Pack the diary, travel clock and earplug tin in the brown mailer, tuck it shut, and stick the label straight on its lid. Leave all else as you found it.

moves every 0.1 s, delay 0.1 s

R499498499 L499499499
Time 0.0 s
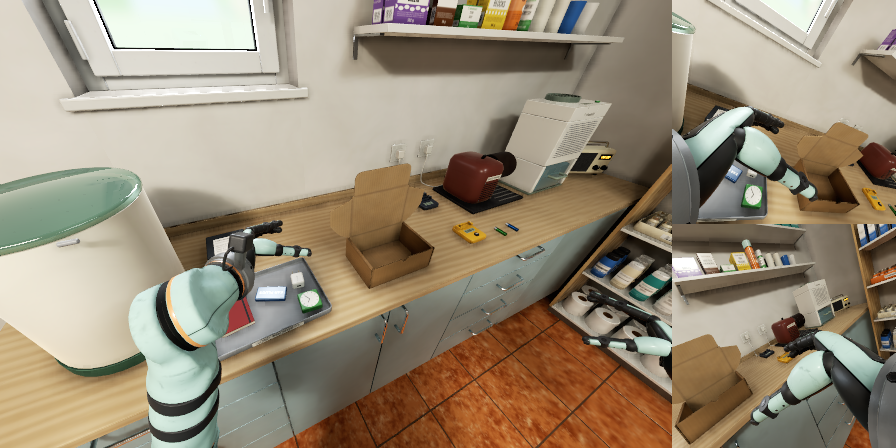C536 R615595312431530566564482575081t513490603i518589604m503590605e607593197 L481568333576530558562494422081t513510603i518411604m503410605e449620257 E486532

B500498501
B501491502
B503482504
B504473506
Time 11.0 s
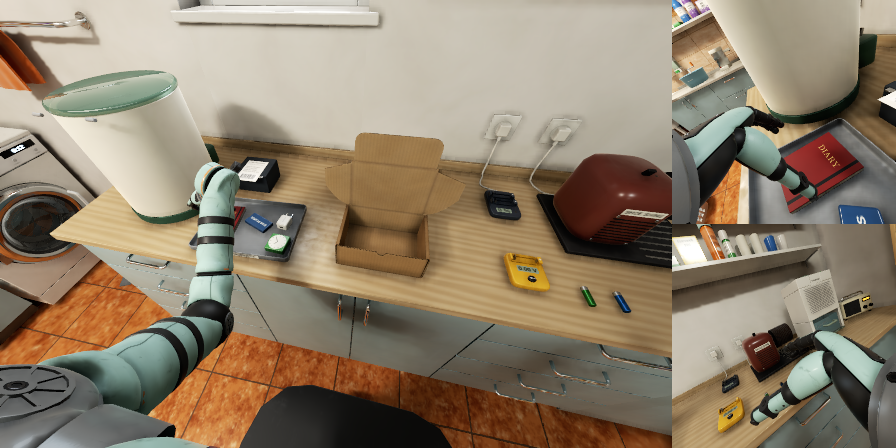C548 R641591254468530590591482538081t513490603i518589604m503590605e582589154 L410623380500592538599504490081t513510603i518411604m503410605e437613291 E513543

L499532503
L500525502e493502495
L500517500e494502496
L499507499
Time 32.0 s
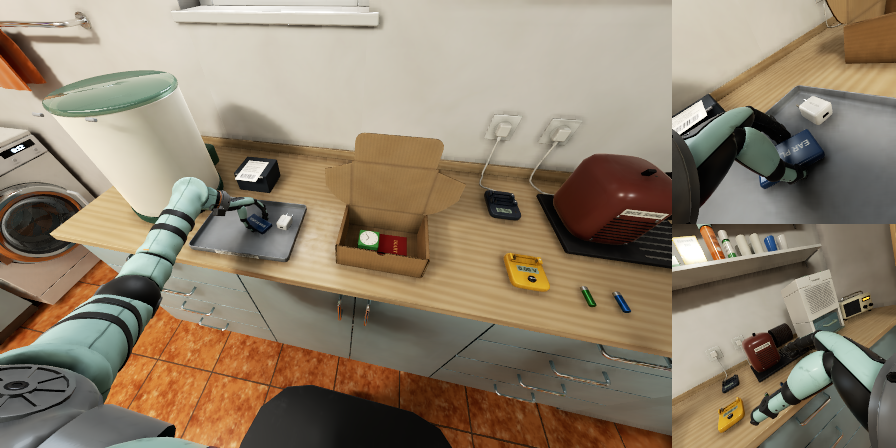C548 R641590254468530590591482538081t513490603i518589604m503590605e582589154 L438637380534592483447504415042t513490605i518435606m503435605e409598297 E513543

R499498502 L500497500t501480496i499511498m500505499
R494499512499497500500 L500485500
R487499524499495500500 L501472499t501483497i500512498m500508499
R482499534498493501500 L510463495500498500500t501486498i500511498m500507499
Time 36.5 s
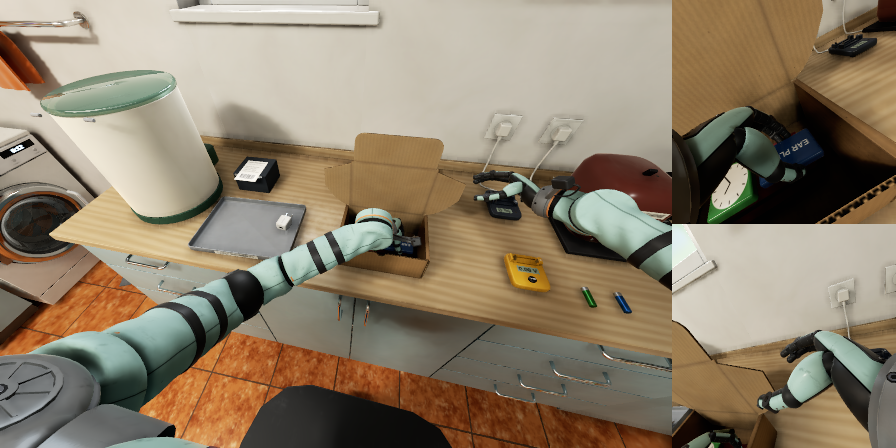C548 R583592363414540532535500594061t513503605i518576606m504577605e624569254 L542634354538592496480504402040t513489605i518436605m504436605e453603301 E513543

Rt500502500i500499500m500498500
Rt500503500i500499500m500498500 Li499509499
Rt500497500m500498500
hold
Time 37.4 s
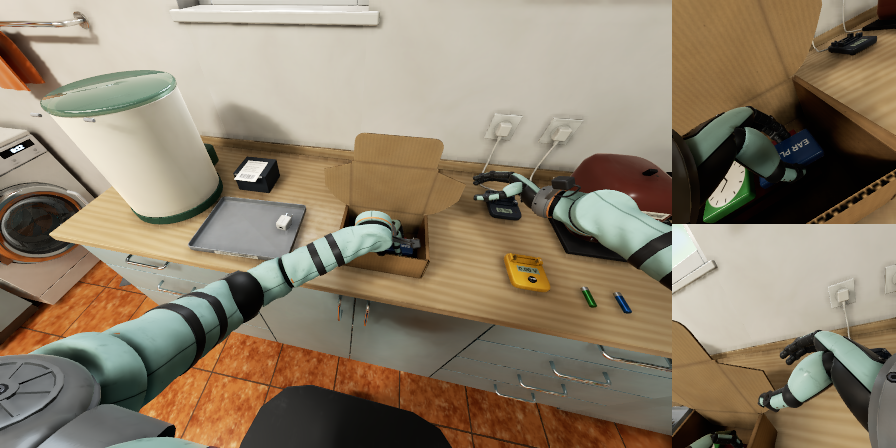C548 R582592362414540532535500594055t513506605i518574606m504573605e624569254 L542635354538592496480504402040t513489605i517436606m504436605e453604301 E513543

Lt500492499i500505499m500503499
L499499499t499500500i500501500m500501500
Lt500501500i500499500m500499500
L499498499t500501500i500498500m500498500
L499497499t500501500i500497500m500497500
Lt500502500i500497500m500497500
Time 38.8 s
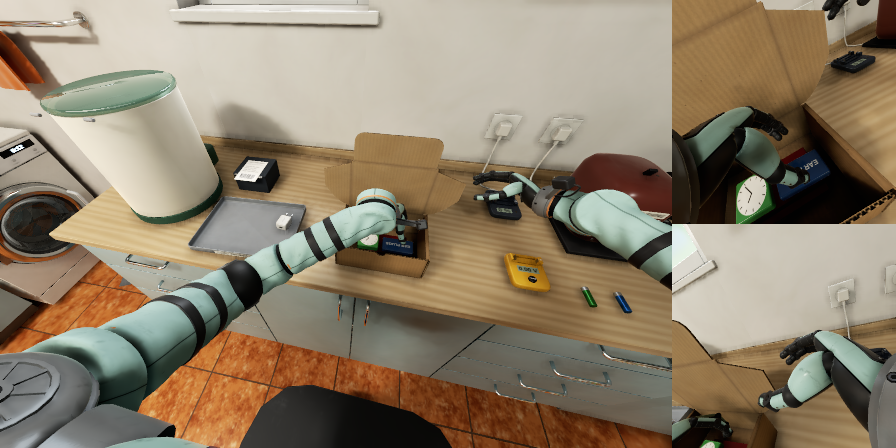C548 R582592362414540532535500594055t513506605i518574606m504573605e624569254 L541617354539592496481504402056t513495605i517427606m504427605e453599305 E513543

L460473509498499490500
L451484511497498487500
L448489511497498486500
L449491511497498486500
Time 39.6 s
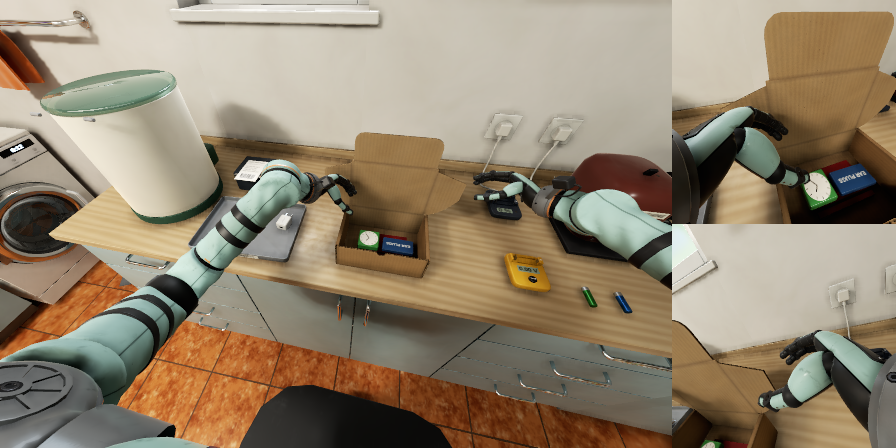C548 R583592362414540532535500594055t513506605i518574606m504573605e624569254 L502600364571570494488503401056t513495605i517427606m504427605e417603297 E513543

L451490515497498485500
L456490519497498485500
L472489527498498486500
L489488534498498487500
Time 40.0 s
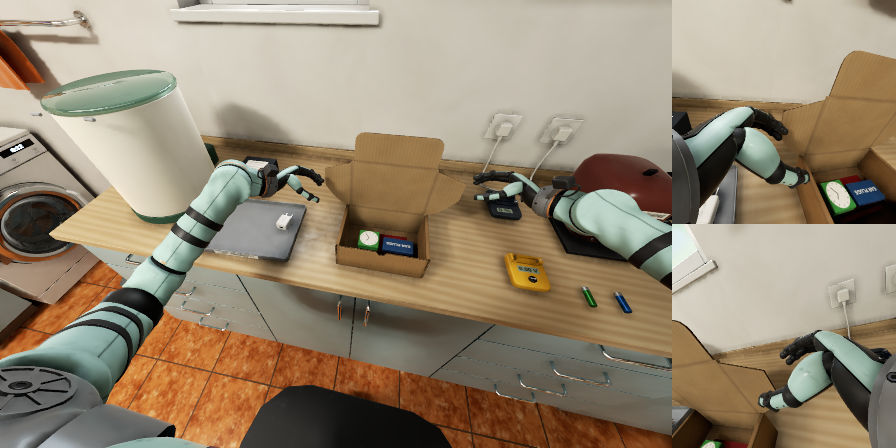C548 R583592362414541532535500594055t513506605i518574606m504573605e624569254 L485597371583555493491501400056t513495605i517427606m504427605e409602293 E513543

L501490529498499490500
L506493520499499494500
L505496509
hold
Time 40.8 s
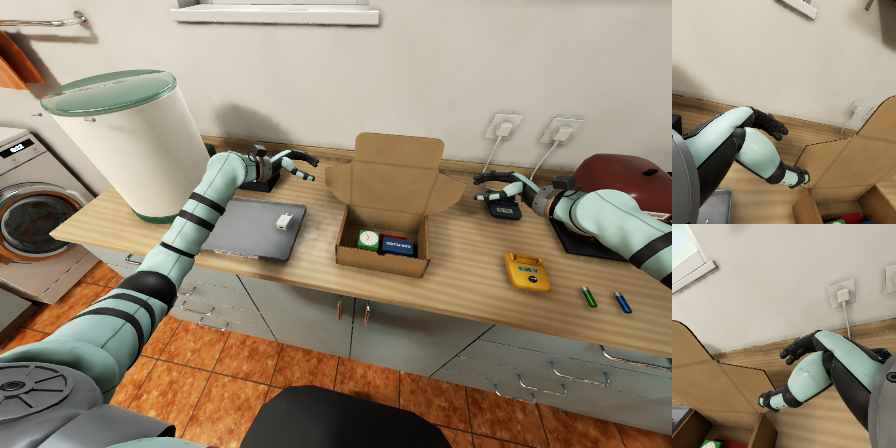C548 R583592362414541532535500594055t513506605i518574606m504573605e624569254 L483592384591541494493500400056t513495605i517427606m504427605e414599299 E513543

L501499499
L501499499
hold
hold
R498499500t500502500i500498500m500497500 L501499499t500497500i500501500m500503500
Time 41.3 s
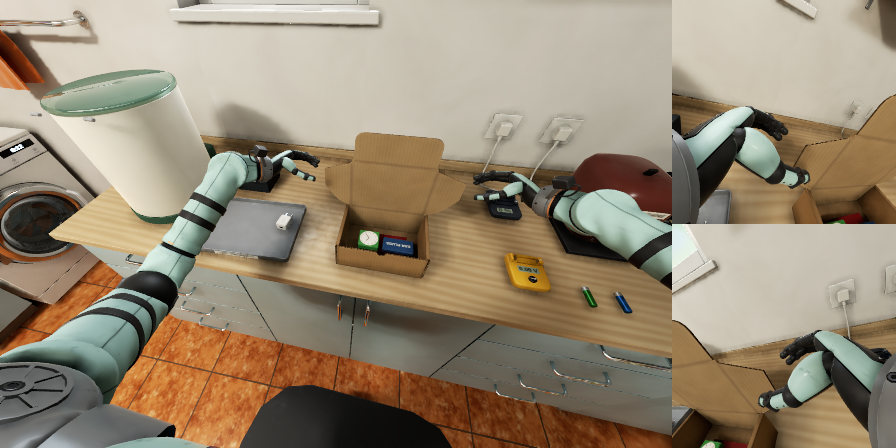C548 R583592362414541532535500594055t513506605i518574606m504573605e624568254 L484592384591541494493500400056t513495605i517427606m504427605e415599299 E513543

R496500500t500504500i500496500m500495500 L503500498t500495500i500503500m500505500
R495500500m500495500 L505501498500500499500t500495500m500505500
R495501500t500504500i500496500m500495500 L505501498t500496500i500503500m500505500
R495501501t500504500i500496500m500495500 L504500499t500496500i500503500m500505500
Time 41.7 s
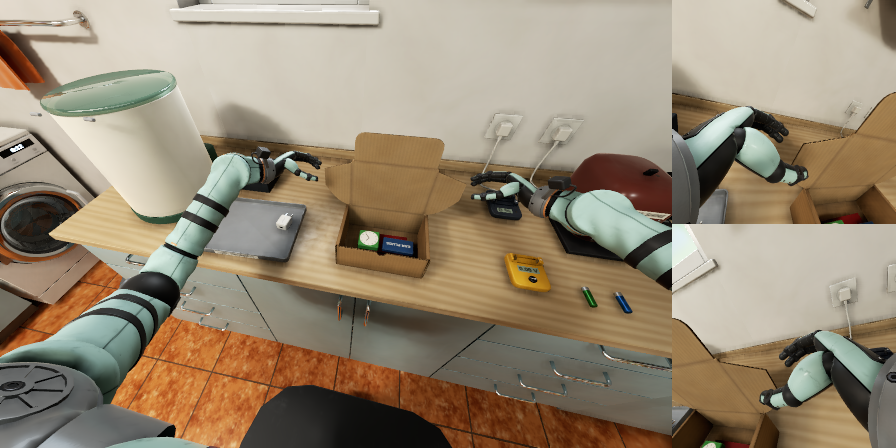C548 R581593363414540532535500594047t513509605i518570606m504568605e624569255 L486593384591541494493500400047t513490605i517430606m504432605e416600299 E513543

R495501501t500504500i500496500m500495500 L504500499t500496500i500503500m500505500
R495501500t500504500i500495500m500495500 L504500498t500496500i500504500m500505500
R495500500t500504500i500495500m500495500 L504500498t500496500i500505500m500505500e507503500
R495500500t500504500i500494500m500495500 L504501498t500496500i500505500m500505500
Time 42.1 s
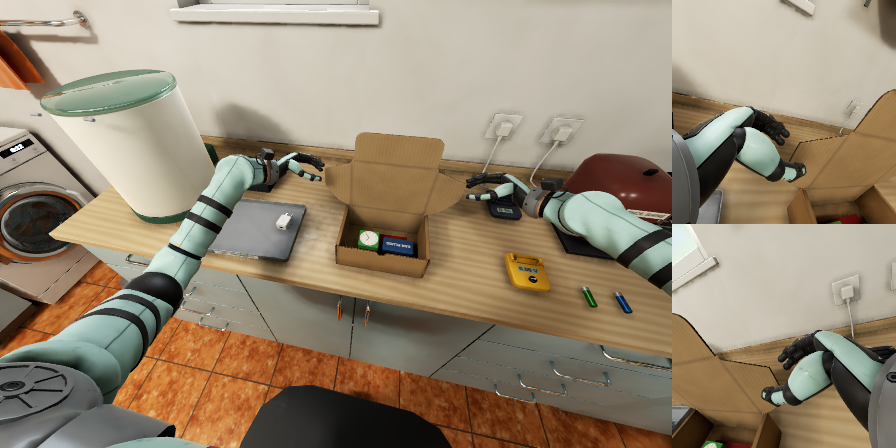C548 R579594364414541532535500594038t513513605i518565606m504562605e623569256 L487594383591540494493500400038t513486605i517433606m504437605e417600299 E513543

R495501500t500504500i500494500m500495500 L504501498t500496500i500506500m500505500
R495501500t500504500i500494500m500495500 L504500498t500496500i501507500m500505500
R495500501501499500500t500505500i500494500m500495500 L504500499t500495500i501507500m500505500
R495500501t500505500i500494500m500495500 L504500499t500495500i500507500m500505500
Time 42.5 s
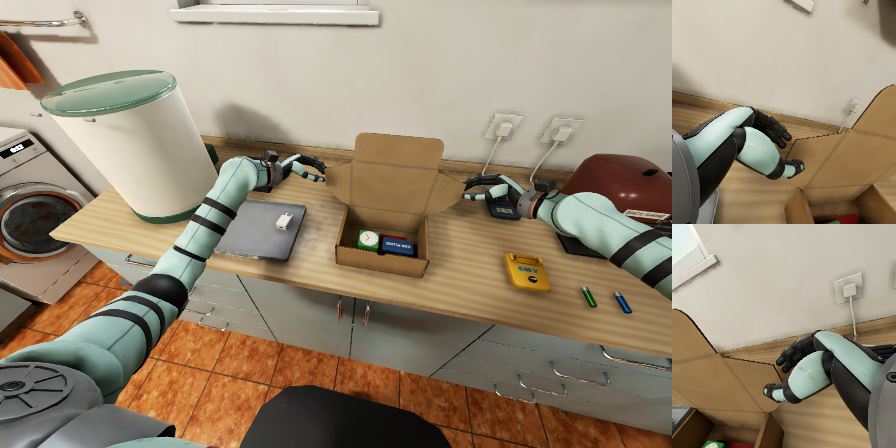C548 R577595364414540532534500594027t513518605i518558606m504556605e623569257 L489595383591540494493500400027t513482605i518441606m504444605e418601298 E513543

R496501500t500505500i500494500m500495500 L504500498t500495500i500507500m500505500
R496500500t500505500i500494500m500495500 L503500498t500495500i500507500m500505500
R496500500t499505500i500493500m500495500 L503500498t500495500i500507500m500505500
R496500500t499506500i500493500m500495500 L504500498t500495500i500507500m500506500
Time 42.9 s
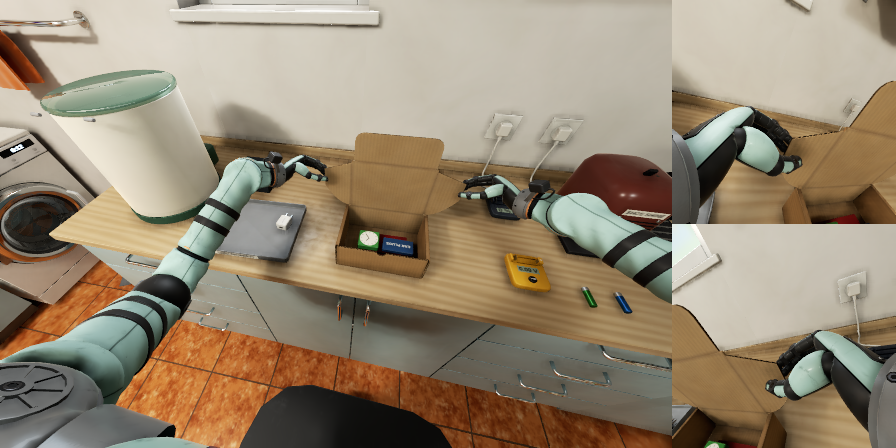C548 R576596365414540531534500594014t513523605i518550606m504550606e622571258 L491596383591540494493500400014t513476605i518449606m504449606e419602298 E513543

R496500500t500506500i500493500m500494500 L503500498t500495500i500508500m500506500
R496499500t500506500i500494500m500494500 L502500499t500494500m500506500
R497499499t500506499 L502500499t500494500
R498499499t500506499m500499499 Lt500494499m500503499
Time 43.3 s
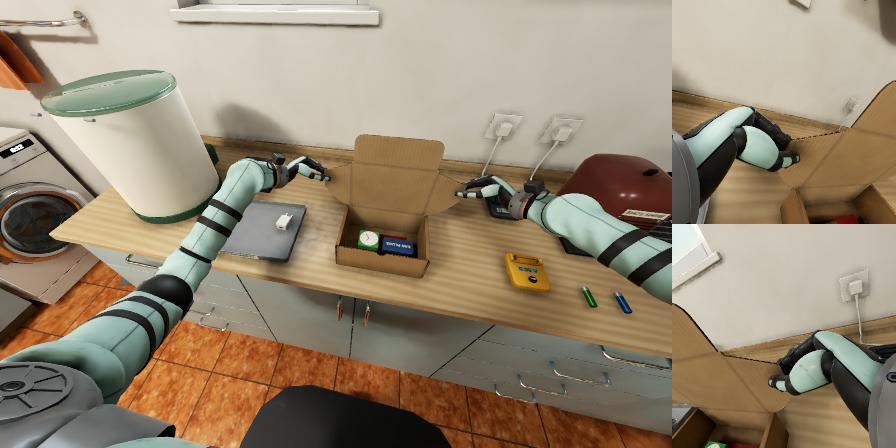C548 R574596365414540531534499594001t513530605i518543606m504544606e621571258 L493597383591540494493500400001t513470605i518458606m504456606e421602299 E513543

R498499499t501508497i499494498m500497498 L501499498t500494498i499505498
Rt502516494i499489496m500494497 Lt501487495i499511496m500505497
Rt503522490i498485493m500492496 L501499499t502479491i498515493m500507496
Lt503478490m500507496
R499498499500501499500m501492496
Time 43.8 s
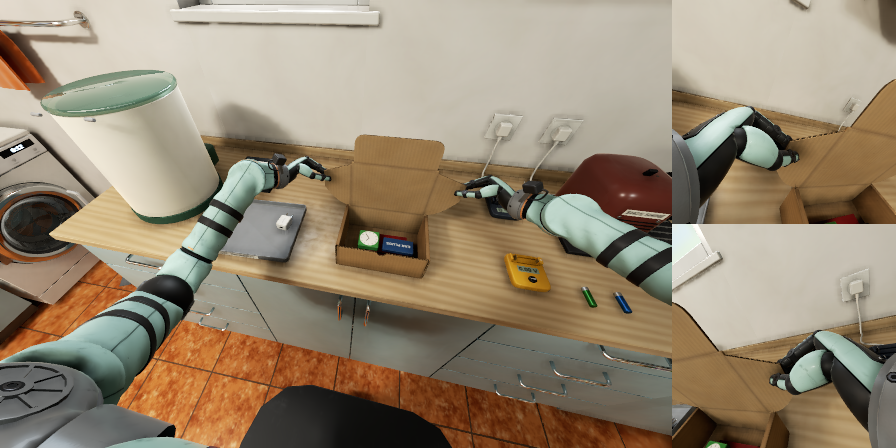C548 R574597365414540531534500594000t513532604i519541605m503543605e621571259 L493597383591541494493500400000t513469605i519460605m504458605e421602299 E513543

R498498497500503499500 L500499496500497500500i497514493
R495498494500505500500 L499499493500494500500
R492498491500507500500 L499499490500492500500
R490498489500508500500e498438515 L500499488500491500500
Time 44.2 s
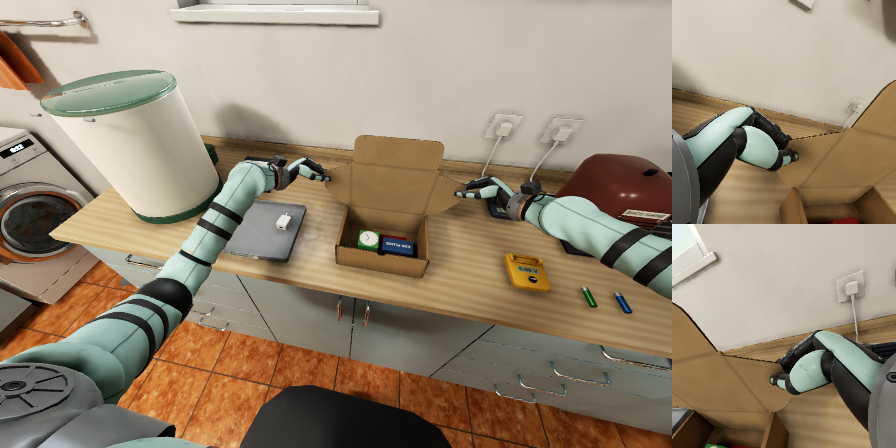C548 R573597364416541536539500592000t513532604i519541605m504543605e623559260 L492597381591541499499500400000t513469604i519460605m503457605e419605295 E513543

R491497487500511501500e491440517 L502499486500489500500
R491498487500515500500e486449517 L505499484500486499500
R490499486500518499500e483462518 L507499482500483499500
R486499486499519499500e481474519 L509498480500482500500e530523477
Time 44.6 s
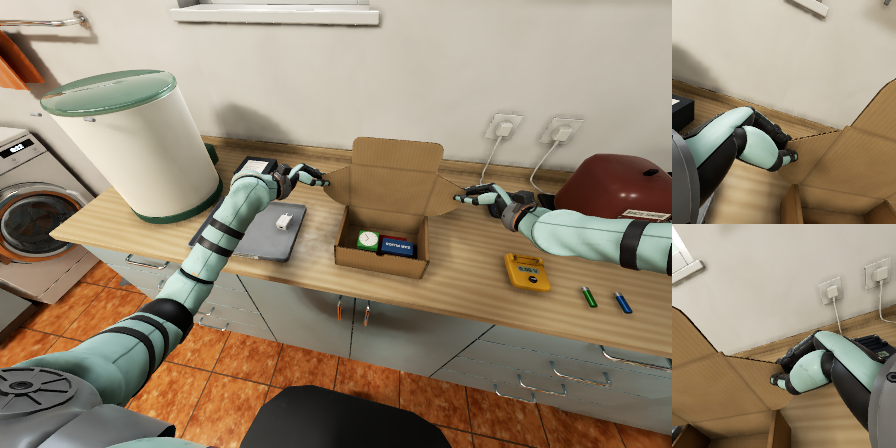C548 R571596359424539552557499582000t512532604i519541605m504543605e619537265 L492597376590541517518500402000t512468604i519459605m503457605e425613287 E513543

R485500488499517499500i496485492e482484519 L510498482500483500500e532520479
R486501491499513499500 L509498487501486500500i497516492m501506497e531515483
R487499494499511500500 L508498490501489500500e524509487
R487499495500510500500 L508499491500490500500e516505492
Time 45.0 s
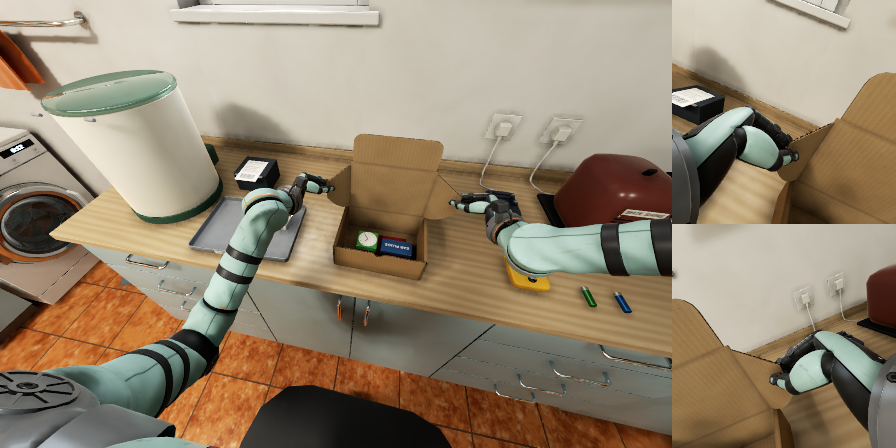C548 R568597355439540568575500567000t513532604i519542605m504542605e613532271 L495597371583541537541500409000t514469604i518458605m504459604e436620279 E513543

R485499495500511499500 L509499490500488500500m500504498e514504494
R481499494500515499500 L512500487500485500500e518504493
R479499494500517500500 L515500486500483500500e524503493
R478499496500518500500e471508525 L517500488500482500500e527501494
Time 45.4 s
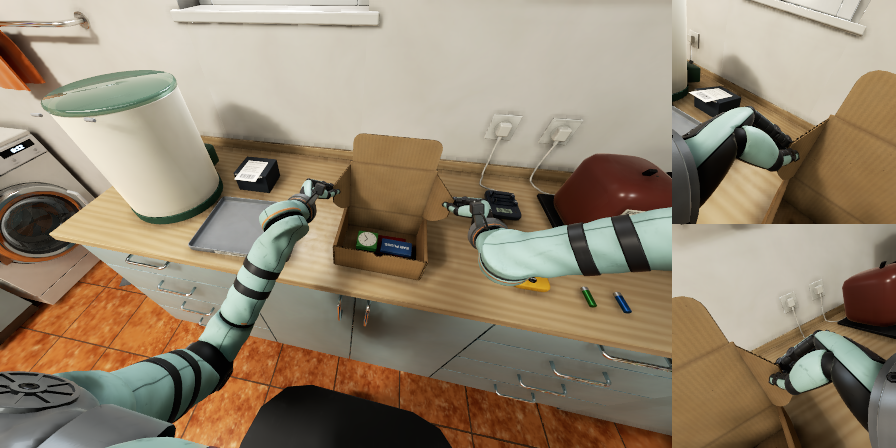C548 R562597353454540579587500550000t514531604i519542605m504541605e604531280 L499597367574541553558500419000t514469604i518458605m503459604e443622275 E513543

R478500498500516499500i497484492m500495497e474514522 L517499490500484500500e526499498
R480500499500513499500e478516518 L517499491500487500500e521498502
R483499500500509500500e485514512 L514499494500491500500e514497504
Lt499479491m501504498
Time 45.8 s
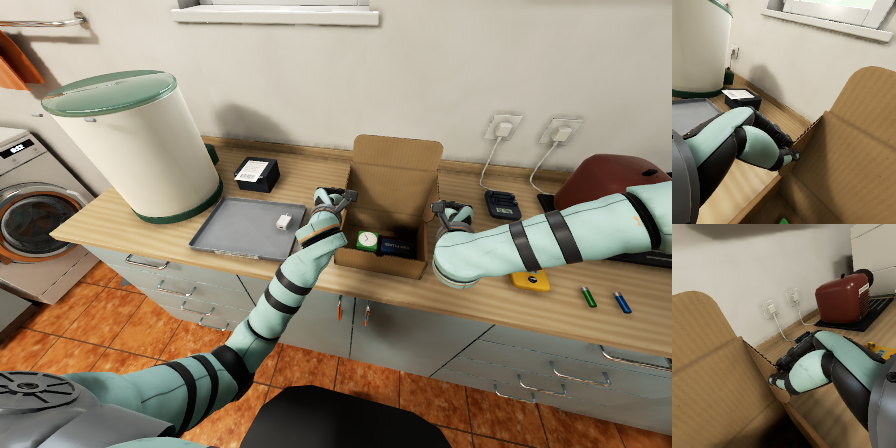C548 R556597353474541588596499529000t514531604i517543606m504542605e595536287 L504597364560540569576500435000t515469604i518456606m503458605e452621275 E513543

L504499498
L503499498
hold
R495501498 L503500496
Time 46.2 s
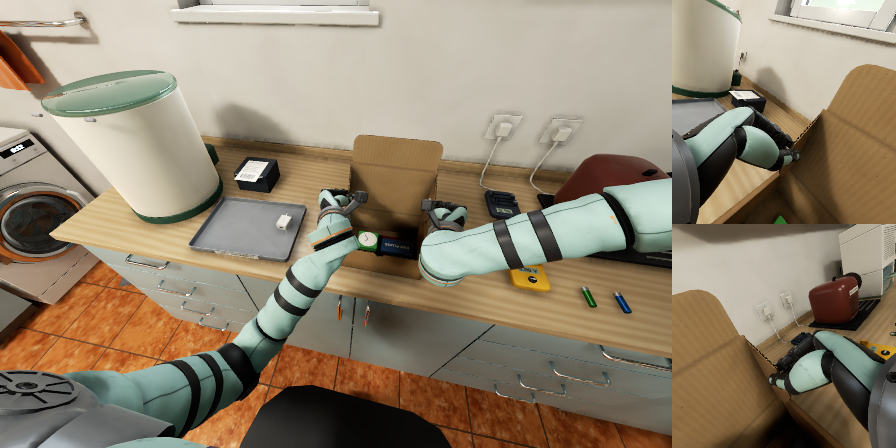C548 R555597353477541588597499526000t514531604i517543606m503542605e595537287 L505597364558541571578501437000t515470605i518456606m504457605e453621275 E513543

R493504494e500508501 L503503492
R491508490e502513501 L502507487
R491512486e504519500 L501512484
R492515484t500522491i499482492e506522499 L499515483
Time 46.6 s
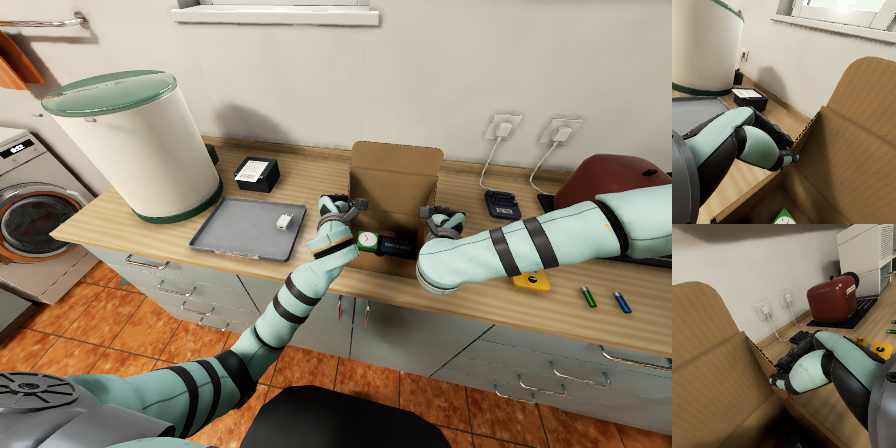C548 R554600349477540589597499526000t514531604i517544606m503543605e595541288 L505600359558540571578501437001t514470605i518456606m504457605e451623271 E513543

R494518484e506525498 L498518484
R496519485e507525497 L497519486
R499518488e507522496 L495518489
R500514492 L495514493
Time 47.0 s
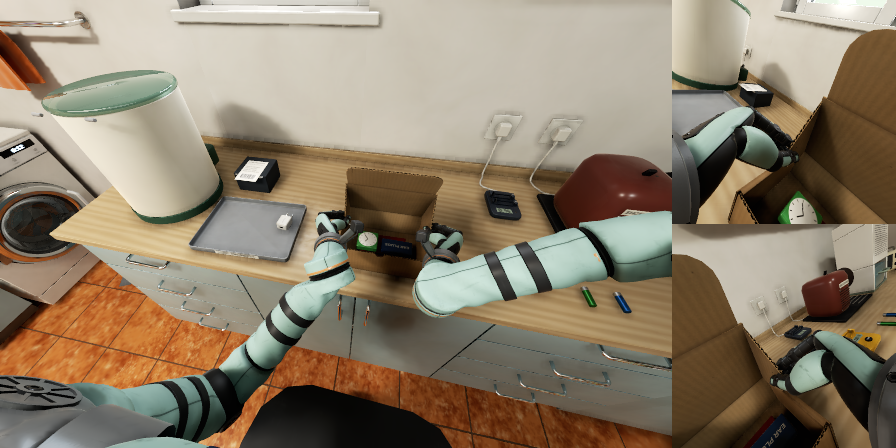C548 R553608343476540589596499526000t512531604i518544606m503543605e597550287 L502608354558540571577501437001t512470604i518456606m504457605e446626264 E513543

R499507496
hold
Lt501479491i498520490m500504498
hold
Rt502512496i499489496m500496498 L501500499500500500500i498519491
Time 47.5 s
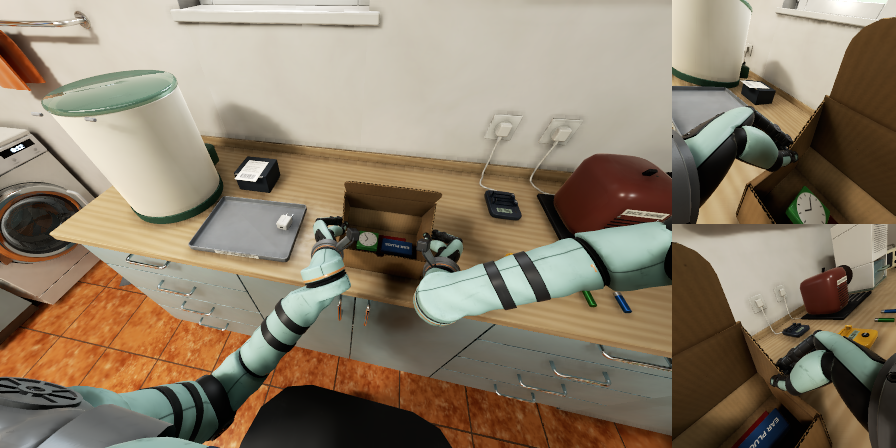C548 R554610342476540589596499527000t511531604i518544606m503543605e598551287 L502610353558540571577500436000t512469604i518457606m504458605e445626263 E513543

R498500500t500501500i500499500m500499500 L501500499500499499500
Rt500499500i500501500m500501500 L502500499501498499500
Rt500499500i500501500m500502500 L502500499502497499500
R499499499t500499500i500502500m500503500 L501500499502496499500
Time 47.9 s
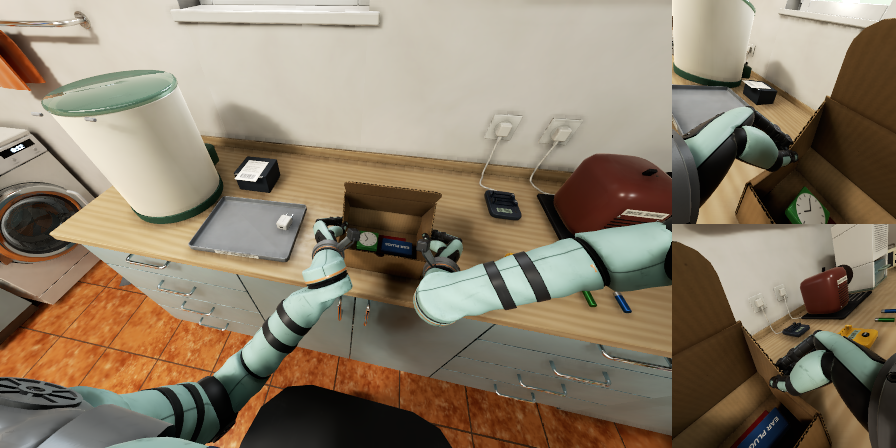C548 R553610342476540588596499527003t511529605i518545606m503543606e598551287 L502610353557539572579500438000t512469604i518457606m504458605e446626263 E513543

R499499498t500499499i500505500m500504500 L501500499501496499500
R499499498t501493499i500513500m500510500 L502500499501496499500
R499499498t502486499i500520498m500514500 L502499499502496499500
R500500493t501483500i500524495m500516500 L501499499502496499500t502479491i498519491m499502499
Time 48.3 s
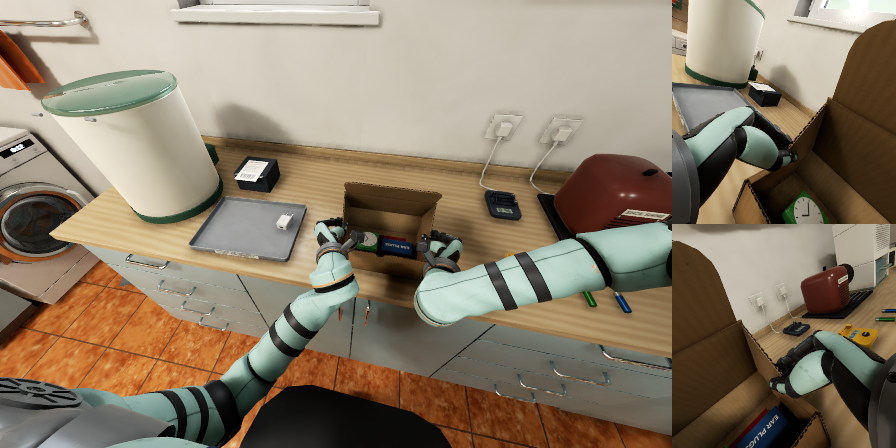C548 R553610341475541588596499528014t511525604i518552607m503551605e598551287 L502610353552536578583500444000t512469604i518457606m504458605e449626261 E513543

R503501482500498500500t501482500i499522495m500518500 L501500499502496499500
R513500480500494500500t500489501i500511500 L501500498502496499500
R528497487502489498500t500496500i500502502e536491474 L501500498502496499500
R532490496504486495500e537486469 L501500499502496499500e503499502
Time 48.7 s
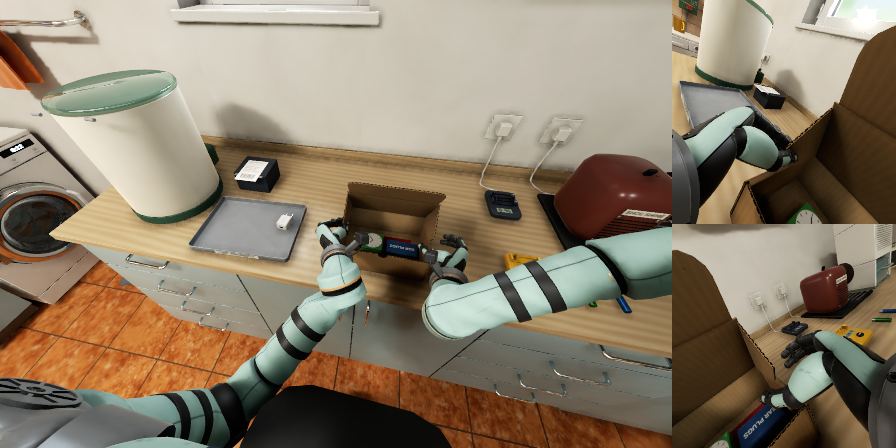C548 R557610335469540586594499534054t512506605i518575604m503570605e606550281 L502610353548532582586500450000t512469604i518458605m503458605e452626259 E513543

R523483504506487492500i500497501e525484477 L501500499502496499500e501499505
R513477509509489490500 L500500499502496499500
R508475512510491488500 L499500499502496499500e502498505
R507475512510491488500 L500500499502495499500
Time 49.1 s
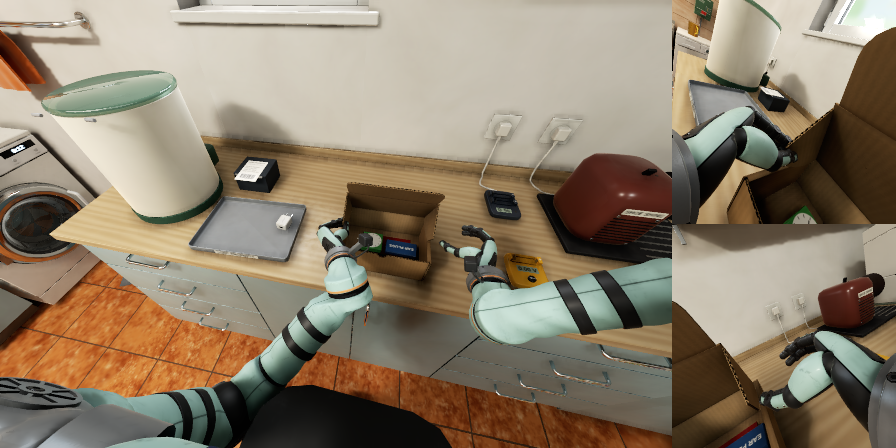C548 R565604337459537584586485549052t512507604i518572605m503571605e613544274 L502610353543529585589500455000t512469604i518458605m503458605e452626260 E513543

R508474512510491489500 L500499499502495499500t504479491m501503499e503498506
R509474511510491489500 L501499499502496499500
R508475511510491488500 L501499500502496499500e502498506
R505474511510491488500 L500499499501497499500
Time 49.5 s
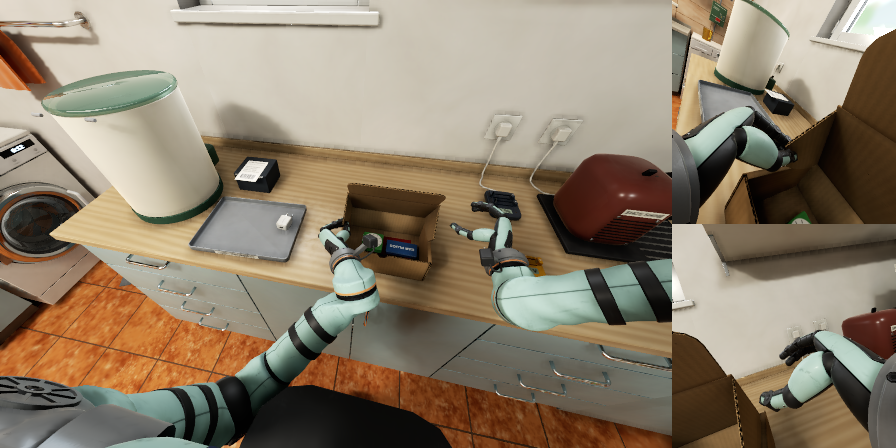C548 R570592343453532582572460556052t512507604i518572605m503571605e617537268 L502610353537526589592500462000t512468604i518458605m504458605e454625263 E513543

R501474510511491489500e507495490 L499499499501498499500
R495474508511492489500e506500492 L499499500501498500500e501499503
R489474505512493488500 Le499497504
R483473502512494488500
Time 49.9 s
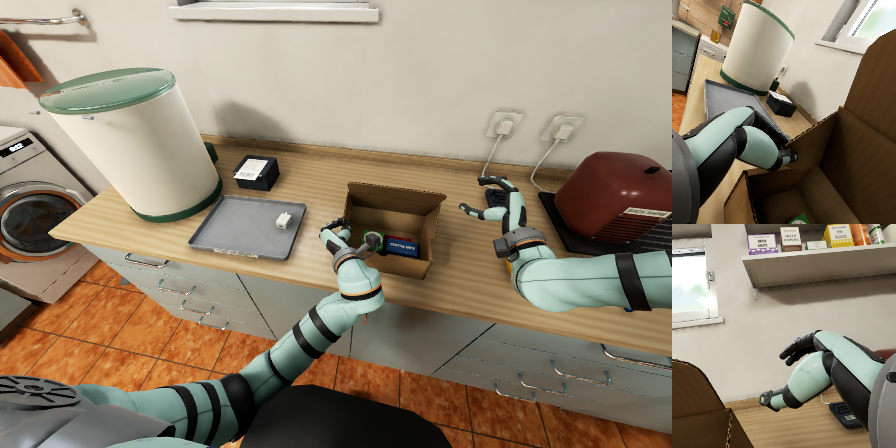C548 R569581347448528581556440556052t512507604i518572605m503571605e619535265 L502610353534524591594500465000t512468604i518458605m504457605e454624264 E513543

R477475500512495488500
R473473500513495488500
R472474500513495489500
R471475499513495489500
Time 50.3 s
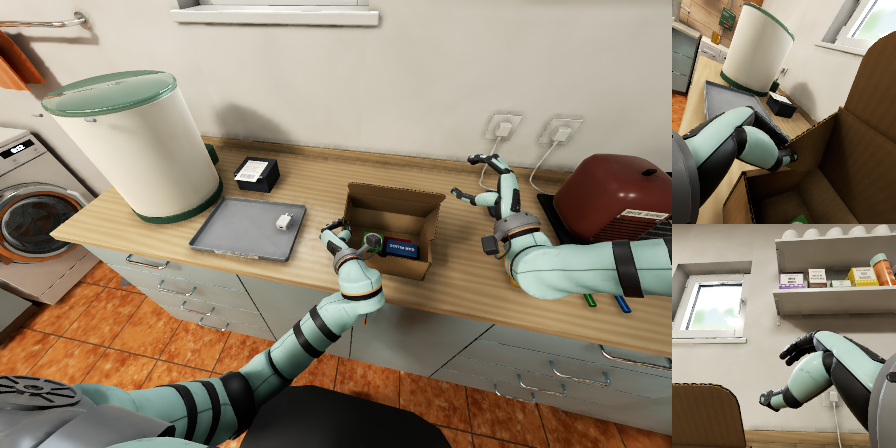C548 R559570348447522582539421547052t512507604i518572605m503571605e617534268 L502610353534525591594500465000t512468604i518458605m504457605e454625264 E513543

R470476500513495488500e490494511
R465481502512495488500e485495516
R457488505511494489500e480499523 Lt505480491
R453496507509494490500e476505525
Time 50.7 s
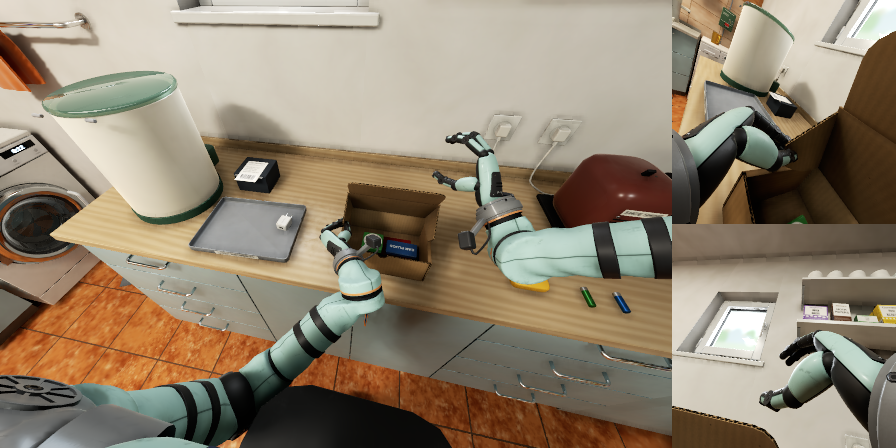C548 R547562349445517581523409535052t512507604i518572605m503571605e613532272 L502610353534525591594500465000t512468604i518458605m504457605e454625264 E513543

R452502508508494491500e473508526
R458505507506495492500 L499499499
R470504505504497494500
R483502502502498497500
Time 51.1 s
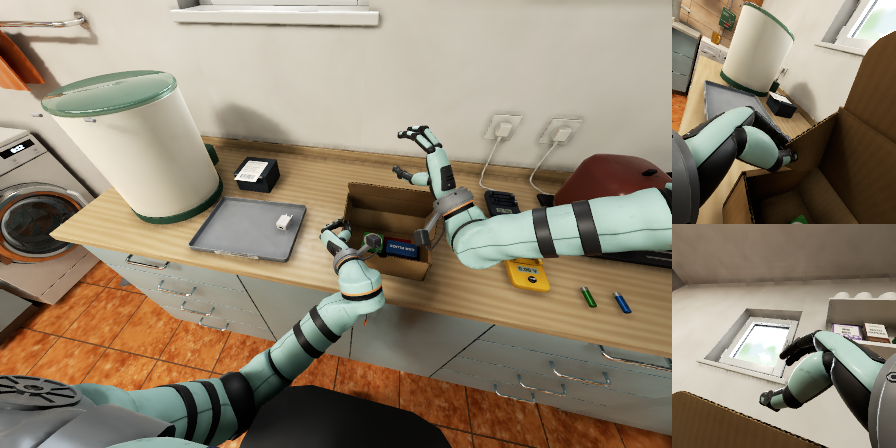C548 R526563353440516578506403524052t512507604i518572605m503571605e600536284 L502610353534525591594500465000t512468604i518458605m504457605e454625263 E513543

R493500500
hold
hold
hold
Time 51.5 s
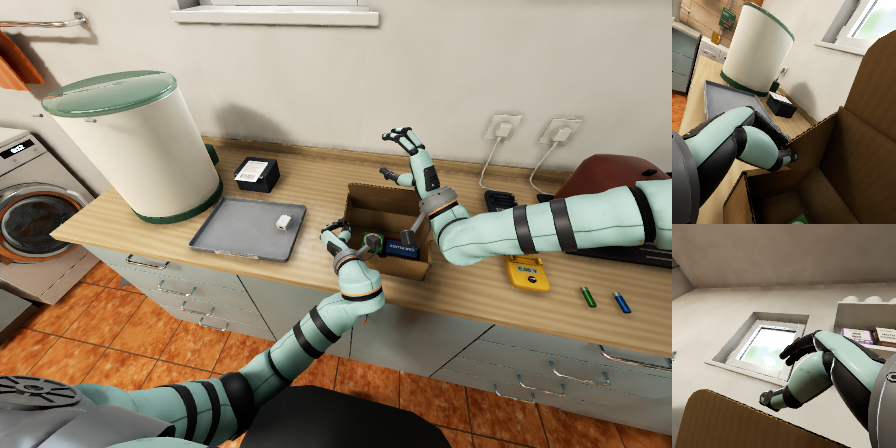C548 R523563353439516578504403523052t512507604i518572605m503571605e599536285 L502610353534525591594500465000t512468604i518458605m504457605e454625264 E513543

hold
hold
R500499499
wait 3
Re505507498
Re515523493
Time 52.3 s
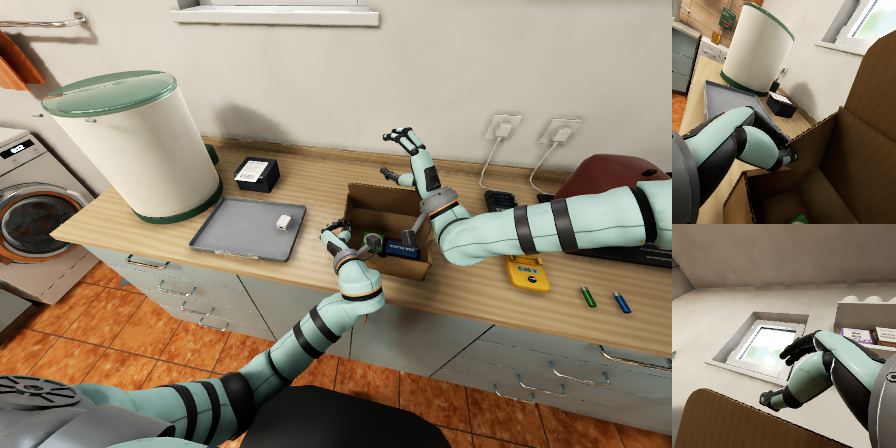C548 R523563353439516578504403523052t512507604i518572605m503571605e600537284 L502610353534525591594500465000t512468604i518458605m504457605e454625264 E513543

R499499499e520537489
Re519543487
Re515546486
Re510547486
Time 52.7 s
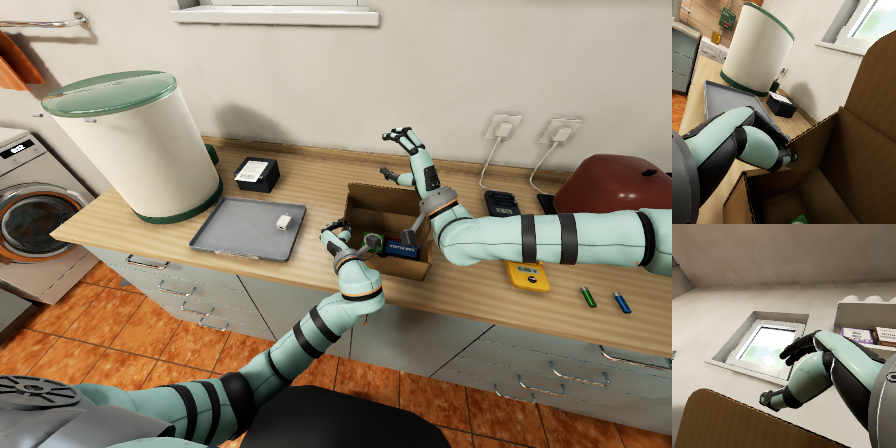C548 R523563353439516578504403523052t512507604i518572605m503571605e606550280 L502610353534525591594500465000t512468604i518458605m504457605e454625264 E513543

Re506547485
Re501548485
Re496549485
Re491549484
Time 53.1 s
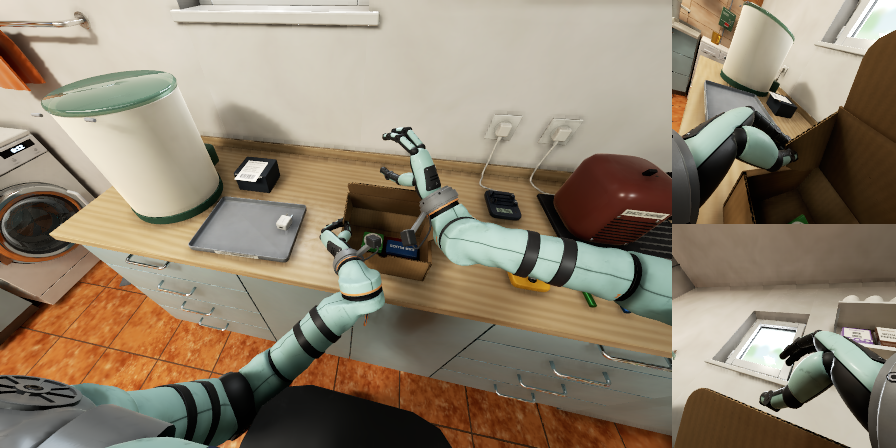C548 R523563353439516578504403523052t512507604i518572605m503571605e609575272 L502610353534525591594500465000t512468604i518458605m504457605e454625264 E513543

R501499497502500500500e490541485
R504500491504500500500e496526486
R504501488504501500500 Lt506480492i498519491
R501502490
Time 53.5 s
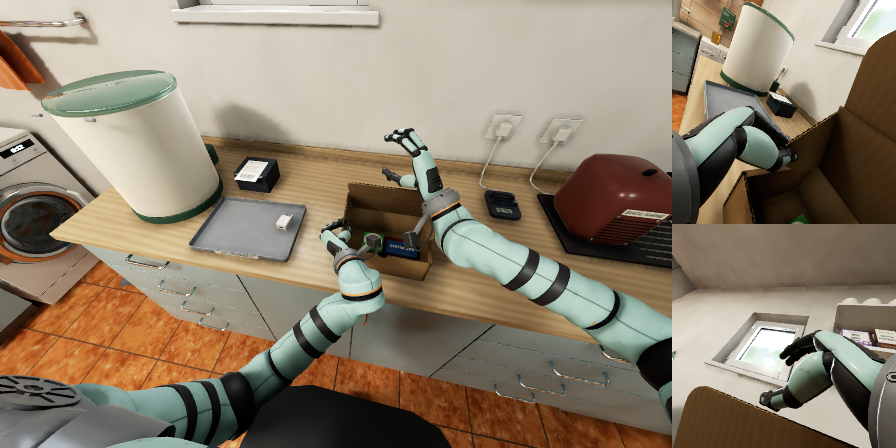C548 R525564352439515578503402521052t512507604i518572605m503571605e607586267 L502610353534525591594500465000t512468604i518458605m504457605e454625264 E513543

R498503492501500501500
R496505491
R496508489
R496510489t501499500
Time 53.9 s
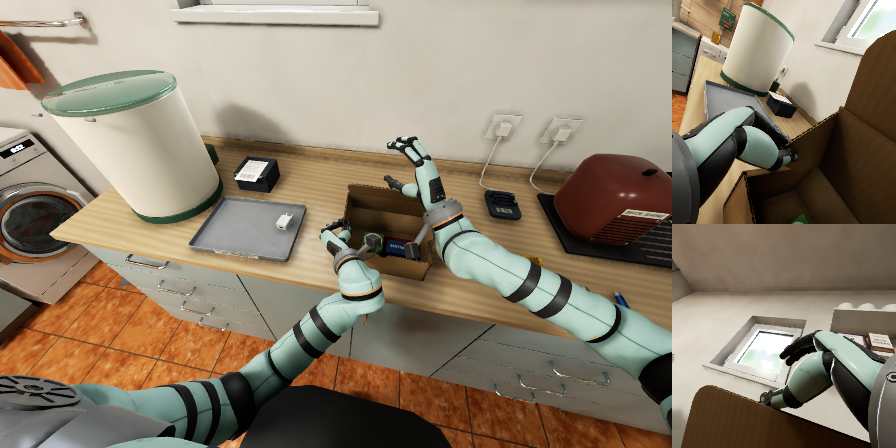C548 R525566347440512579504402519051t512508604i518572605m503571605e608590263 L502610353534525591594500465000t513469604i518459605m504458605e454625264 E513543

R496511490
R497513490
R497516492t500496500
R497518495498500500500t500495500
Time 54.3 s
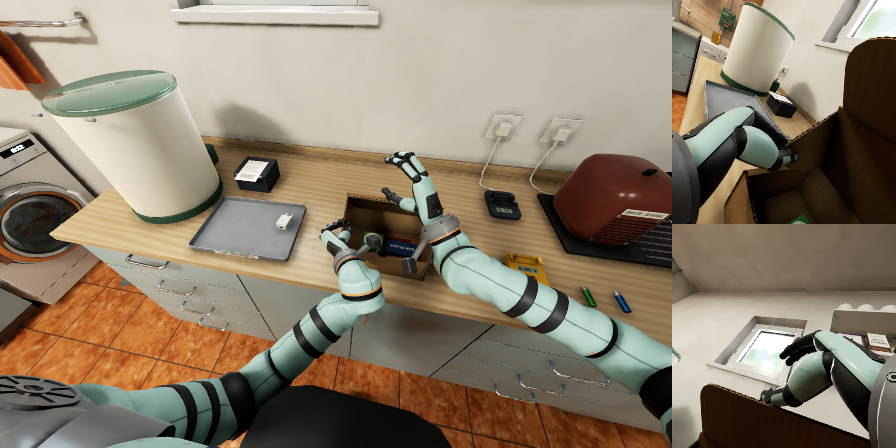C548 R524571343440513579504402519049t513510604i518572605m503571605e607594260 L502611353534525591594500465000t512469604i518459605m504458605e454625264 E513543

R498518498495500501500
R499518501491500502500t499495500
R500516504487501503500t499495500
R500512506484503503500
